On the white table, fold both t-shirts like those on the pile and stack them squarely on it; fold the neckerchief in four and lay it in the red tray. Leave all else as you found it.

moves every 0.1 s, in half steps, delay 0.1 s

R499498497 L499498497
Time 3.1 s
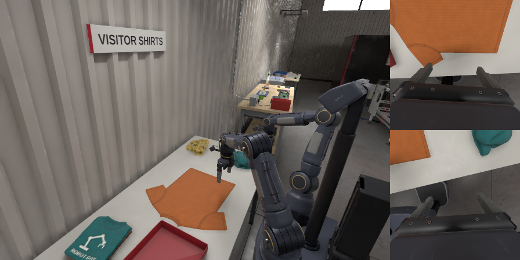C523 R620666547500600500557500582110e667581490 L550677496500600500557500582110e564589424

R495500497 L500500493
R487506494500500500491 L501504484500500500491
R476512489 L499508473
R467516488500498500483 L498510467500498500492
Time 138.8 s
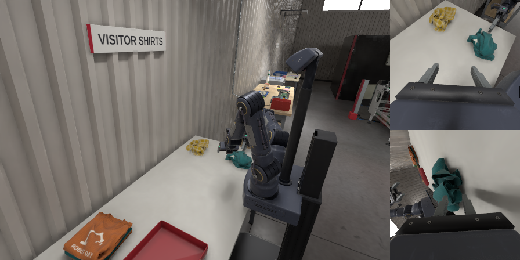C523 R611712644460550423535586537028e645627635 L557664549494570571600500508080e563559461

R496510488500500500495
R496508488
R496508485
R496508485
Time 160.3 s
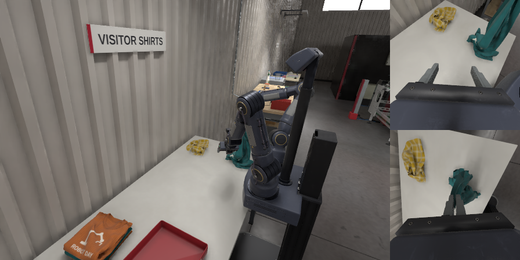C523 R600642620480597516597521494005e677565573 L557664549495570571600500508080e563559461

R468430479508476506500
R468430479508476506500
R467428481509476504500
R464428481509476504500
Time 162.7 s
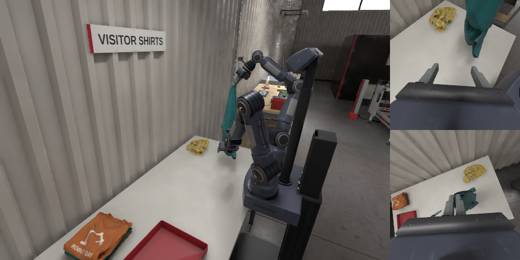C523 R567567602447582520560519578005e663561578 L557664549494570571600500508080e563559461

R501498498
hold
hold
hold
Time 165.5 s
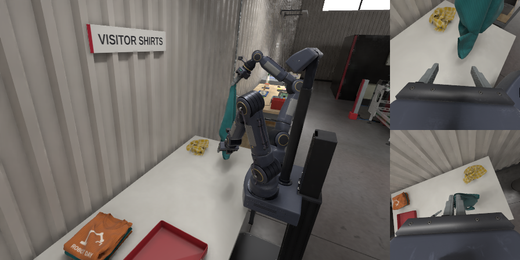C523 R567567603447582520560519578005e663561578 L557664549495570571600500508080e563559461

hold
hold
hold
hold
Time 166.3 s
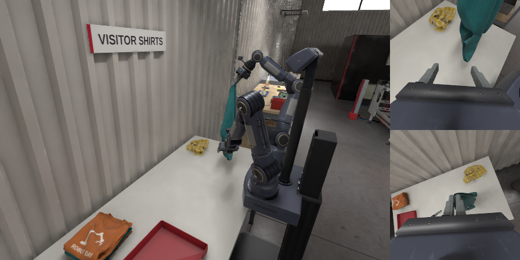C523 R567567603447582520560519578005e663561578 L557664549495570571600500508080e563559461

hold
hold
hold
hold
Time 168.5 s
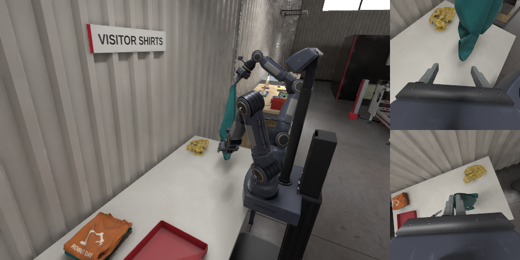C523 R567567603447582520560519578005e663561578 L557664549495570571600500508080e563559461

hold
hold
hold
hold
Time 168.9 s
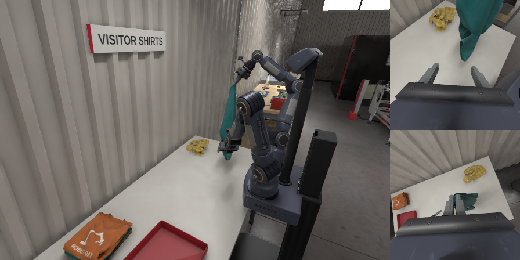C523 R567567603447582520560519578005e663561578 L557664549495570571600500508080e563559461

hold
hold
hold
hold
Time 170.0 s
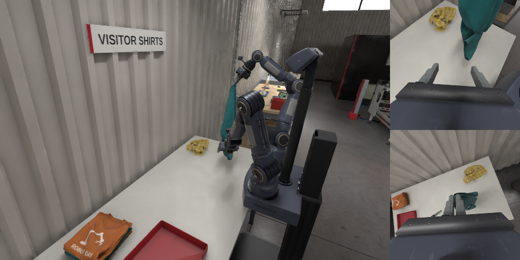C523 R567567603447582520560519578005e663561578 L557664549495570571600500508080e563559461

R502498497506494499500 L493498496
R501498496506492499500 L490498493503504499500
R502498497506490499500 L489498495503506499500
R502498497507488497500 L487500494503508499500
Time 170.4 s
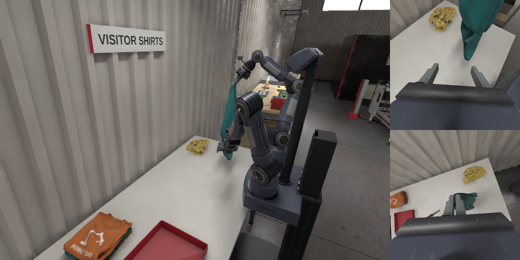C523 R567567602447582521557516581005e663561578 L556664548496570571600500505080e559561458

R501498496509486497500 L487500494503508499500
R499498497511486495500 L484500492504510498500
R501498496511484495500 L481498492504510498500
R501498496512482496500 L479498491503510499500
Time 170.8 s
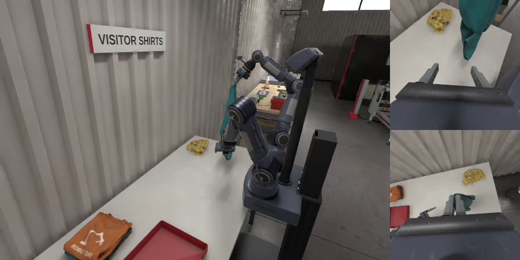C523 R567567602447582521549509587005e662561578 L552664547502568573600499498080e548568449

R502498497512480496500 L478494493504512501500
R502498497513478494500 L474490492507512500500e423594417
R501498496516476494500 L471490493508512498504e426608417
R501498496518474495500 L470490494507514497500e438610430
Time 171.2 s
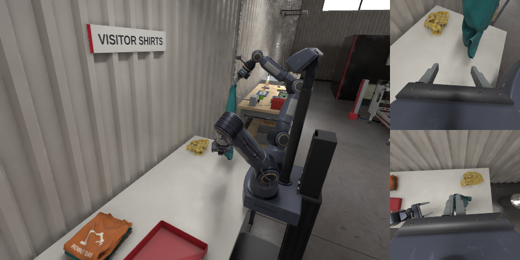C523 R567567602447582520535499594005e662561578 L547663546508566575599499490080e533586434

R502498497519474493500 L472488496506516499500e449610442
R502498497519472493500 L473486497507518500500e459606453
R501498496520470492500 L472486498508518498500
R501500498520470492500 L472488498507518497500
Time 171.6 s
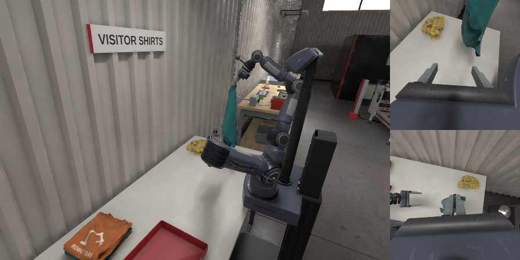C523 R566567601447582521514485598005e662561578 L540660545518562576597499478084e524608424

R501500498519470493500 L474486499507518497500
R502498497519470493500 L476484503508518498500
R502498497520470492500 L477484506507518500500
R501498496520470492500 L478484507506518499500
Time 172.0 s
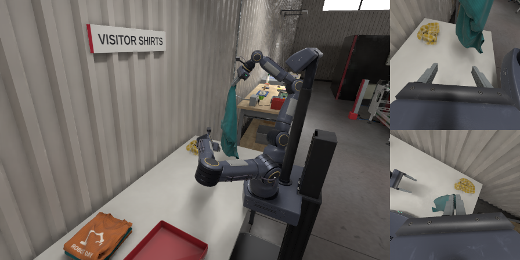C523 R566567601447582521491470595005e662561578 L534658545530558576594499465084e520623423

R501498498519470493500 L480484508506518499506
R502498497519470493500 L482484509507518497500
R502498497519470493500 L483484511507516497500
R501498496520470492500 L484482513507518497500
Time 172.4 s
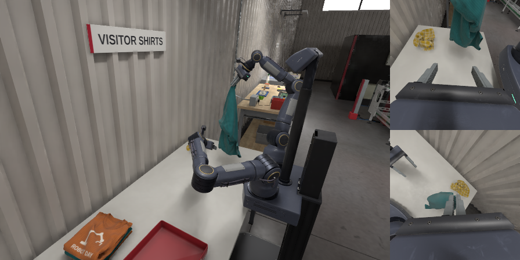C523 R566567600447582521469459586005e662561578 L530654547541554574588499452084e516632427

R501498498520470492500 L483480515505518496500
R501500498519470493500 L484478516505516496500
R502500497519470493500 L486476517506516494500
R502498497520470492500 L489474519506518494500
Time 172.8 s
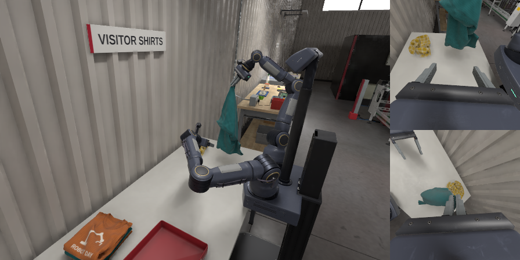C523 R565567600447582520449450570005e662561579 L526650550551549570581499442090e513636435

R501498496520470492500 L488474521505518496500
R501498496519470493500 L490472522505518496500
R502498497521470494500 L492470523506518494500
R502498497521470494500 L493468524504518493500
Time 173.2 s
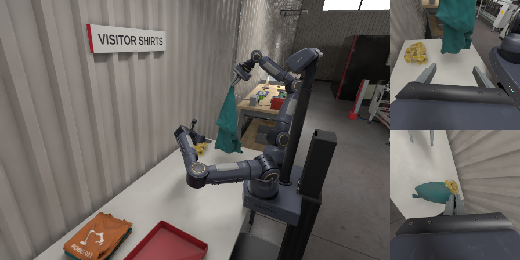C523 R565567599447582521431444545005e662561579 L523644556564544563571499430090e510637447

R501498498519470493500 L493468524503516495500
R501498498520470492500 L494466527505516496500
R502498497519472493500 L497466527506516494500
R501498496516474494500 L498468525505516496500
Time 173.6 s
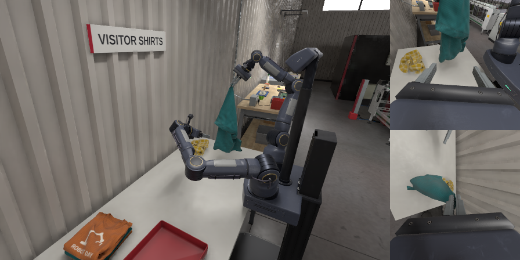C523 R565567599447582521421443524005e661561579 L521638561572540557563498422090e509636459

R501498496516476494500 L499468526505514496500e500498565
R502500497516478494500 L499470526503512495500e503498560
R502500497513478494500 L499472523503512495500
R502498497512480496500 L501472520504512498500
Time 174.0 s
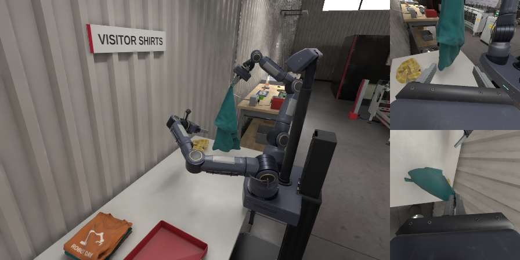C523 R565567599447582521416446501005e661561579 L520631567579535550553499416090e509634472

R502498497512482496500 L503478521504510498500
R502498497511484495500 L502480518502508497500
R499498497509486497500 L502480516502508497500
R499498497507488497500 L503482514503506499500
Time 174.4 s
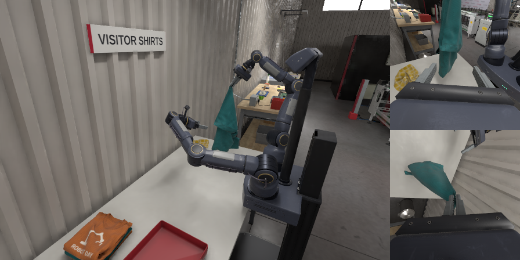C523 R565567599447582521415448488005e661561579 L520627571583533545548499412090e511631482

R502498497507490497500 L504484512503506499500
R502498497506492499500 L503486509501504498500
R502498497506494499500 L503490507501504498500
hold
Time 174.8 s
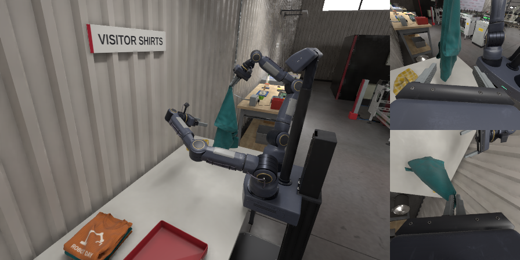C523 R564567599447582521416450480005e661561579 L521624574585531542545500411090e513629487

hold
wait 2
L501498498
hold
hold
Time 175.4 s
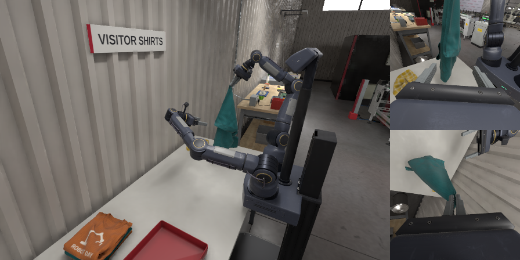C523 R564567599447582521415451479005e661561579 L520624574585531542544500410090e513629488

hold
hold
hold
hold
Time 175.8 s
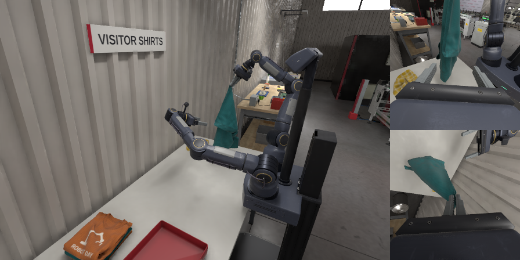C523 R564567599447582521415451479005e661561579 L520624574585531542544500410090e513629488

hold
hold
hold
hold
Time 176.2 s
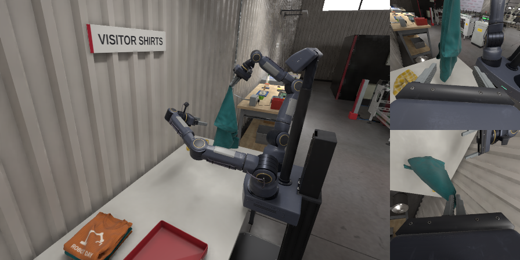C523 R564567599447582521415451479005e661561579 L520624574585531542544500410090e513629488

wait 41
L506500502
L509500508
L513502513500502500500
L515504517500502500495
L519506522500502500500
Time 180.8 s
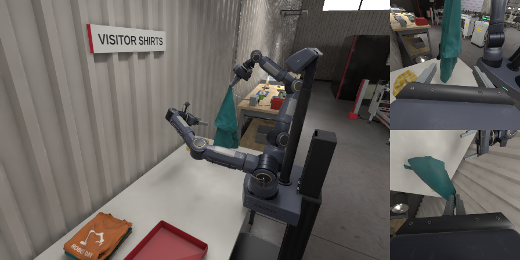C523 R564567599447582521415451479005e661561579 L522624576586531541543500410090e514629490

L523506527500502500500
L524508528500504500500
L527510532500504500494
L527510532
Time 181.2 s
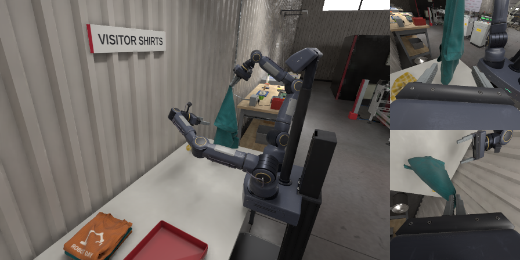C523 R564567599447582521415451479005e661561579 L527626583587531539541500409079e516629497

L526508529500504500500
L523508527
L523510527500504500495
L524510525
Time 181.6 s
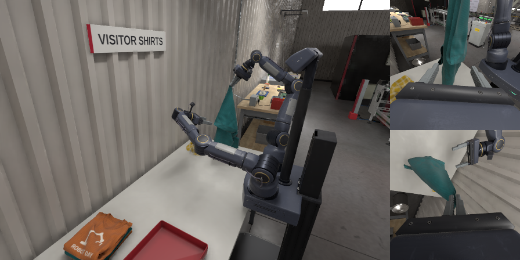C523 R564567599447582521415451479005e661561579 L532629590588531536538499408074e520629504

L523508523
L523508520
L524508518
L527508513
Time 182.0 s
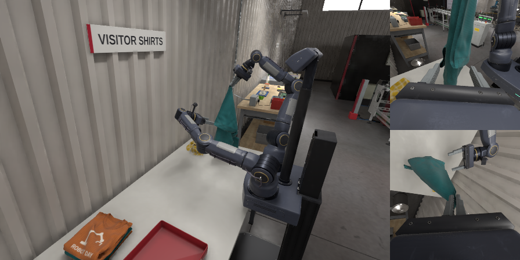C523 R564567599447582521415451479005e661561579 L536631595588531536538500407074e522630507

L529508510
L529508507e497518501
L530508506
L531506504
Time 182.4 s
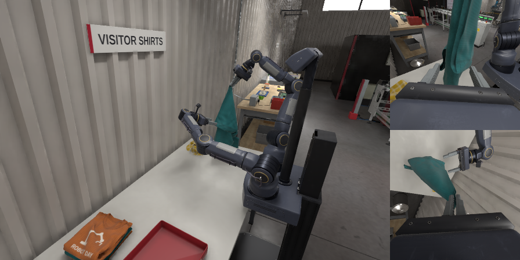C523 R564567599447582521415451479005e661561579 L542633598588531536538500407074e521633507

L528506502
L522504500
L518504498500500500496
L514502497
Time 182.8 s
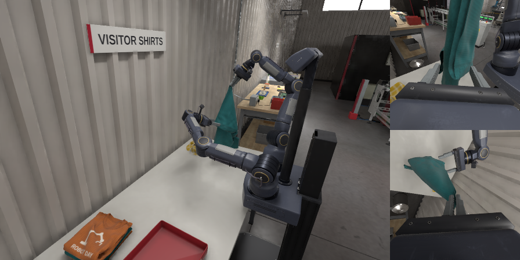C523 R564567599447582521415451479005e661561579 L547634599588531536538500407074e520635505

L511502498
hold
hold
L502498497
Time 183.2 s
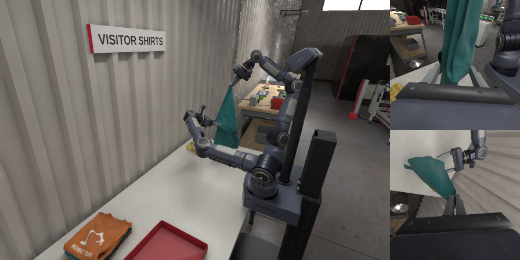C523 R564567599447582521415451479005e661561579 L549635599588531536538499407070e520635505

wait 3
L501498498502500501490
L500498500502500501480
L502498501
L503500499500500500472
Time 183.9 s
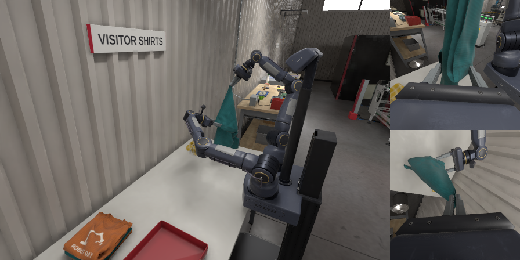C523 R564567599447582521415451479005e661561579 L549635599588531536538500407053e520635505

L503500499
L500500500500500500490
L502498501
L502498501
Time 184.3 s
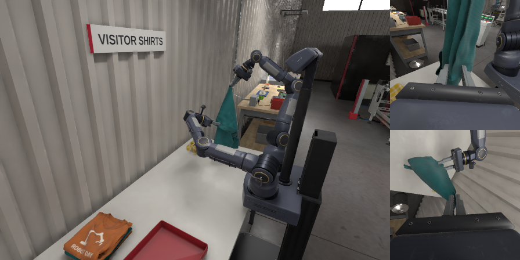C523 R564567599447582521415451479005e661561579 L549635600588531536538500407030e521635506

hold
hold
L501500496500500500490
hold
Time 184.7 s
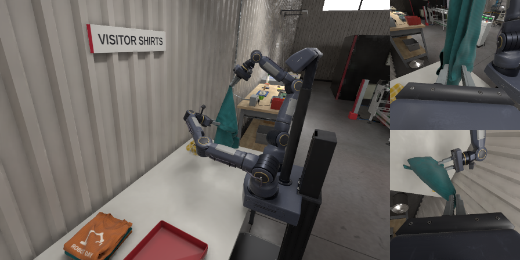C523 R564567599447582521415451479005e661561579 L549635600588531536538500407020e521635506

L502498497
hold
L501498498500500500490
hold
hold
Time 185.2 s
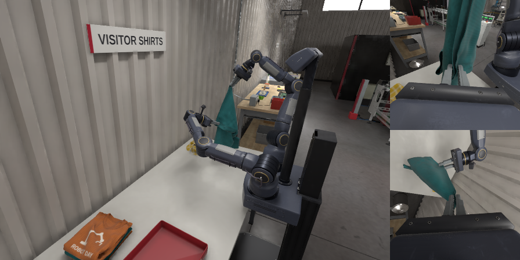C523 R564567599447582521415451479005e661561579 L549635600588531536538500407010e521635506

L502498497
L502498497500500500495
L501498496500500500495
hold
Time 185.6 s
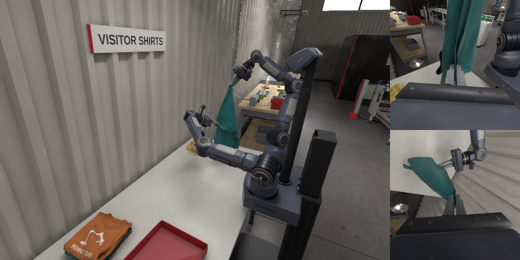C523 R564567599447582521415451479005e661561579 L549635600588531536538500407003e521635506

hold
hold
hold
hold
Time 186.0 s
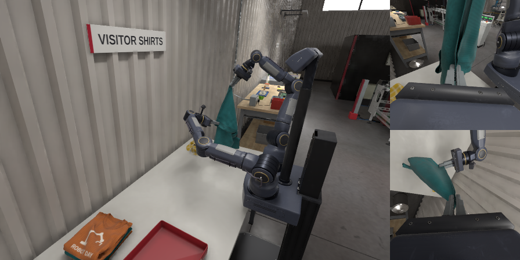C523 R564567599447582521415451479005e661561579 L549635600588531536538500407003e521635506

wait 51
R500498493498502499500 L498498496501500503500
R499500487497506501500 L492498494502500504500
R498500482496510499500 L485496490504500505500
R497500479494514498500 L482494488503500507500
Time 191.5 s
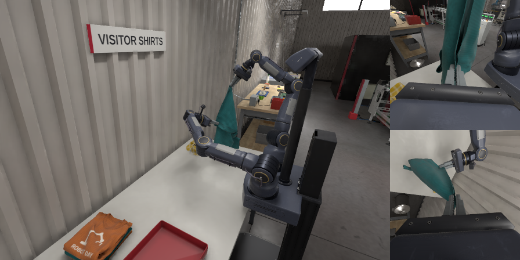C523 R564567597448583521415451483005e660561579 L547635599587532536538502407003e521634506

R497500476494516498500 L477492487503500509500
R495500475492518497500 L474492485505500511500
R496502471489522498500 L471492483504502512500
R492502466489526498500 L466490482504502512500
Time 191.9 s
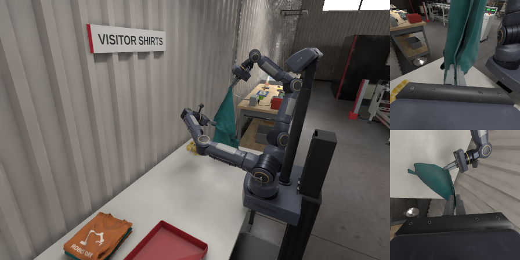C523 R563567592452585523413451499005e657560578 L541634597585538537537507407003e520631505

R492502461488528497500 L463486480507500514500
R492500458488530497500 L461486476506500516500
R493502457485532497500 L457484474506500516500
R491504456485534497500 L458482477508502517500
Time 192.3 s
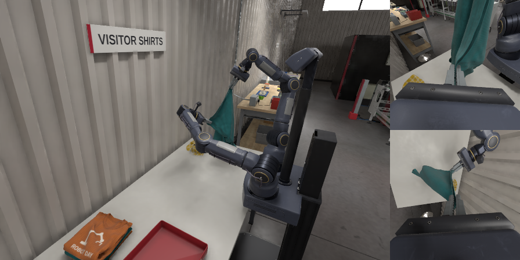C523 R561568584460588524414455523005e650558576 L533631592581545538535515408003e520625503

R490504457485534497500 L458480477507500519500
R490504457486534496500e463490476 L461480476507500519500
R493502457483534496500 L460480473508502517500
R492502454485532497500 L462480475508502517500
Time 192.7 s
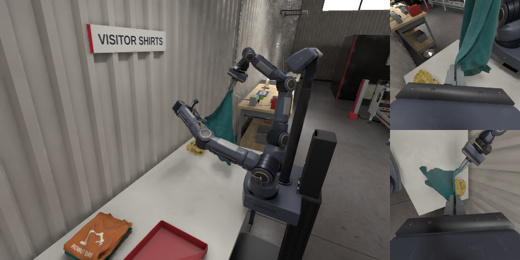C523 R558569575468592523422461549005e643556572 L523627588574553540532525409003e520620501

R492504458485534497500 L462478475507500519500
R492504458486534496500 L463476476507500519500
R492506458483534496500 L463476476508500517500
R492506458483532496500 L464476474508500517500
